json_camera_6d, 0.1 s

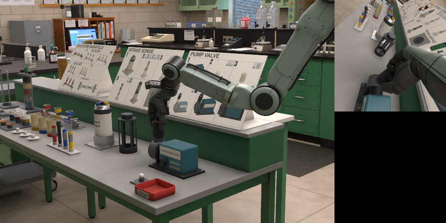R -34 49 1772, 1 98 20, -36 -19 92, 49, tips 20 22 149, 31 90 150, 8 90 150, -13 48 80. Base. Camera 578, -2 -98 -21
{"arm": {"position": [-0.034, 0.049, 1.772], "rotation": [-0.934, 0.084, -0.346, -0.356, -0.185, 0.916], "gripper": 0.049, "thumb": [0.020, 0.022, 0.149], "index": [0.031, 0.090, 0.150], "middle": [0.008, 0.090, 0.150], "ring": [-0.013, 0.048, 0.080]}, "base": [0.000, 0.000, 0.000]}

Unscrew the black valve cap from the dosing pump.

{"arm": {"position": [-0.035, 0.050, 1.772], "rotation": [-0.999, 0.038, -0.034, -0.041, -0.211, 0.977], "gripper": 0.049, "thumb": [0.020, 0.022, 0.148], "index": [0.030, 0.090, 0.150], "middle": [0.008, 0.090, 0.149], "ring": [-0.013, 0.048, 0.079]}, "base": [0.000, 0.000, 0.000]}
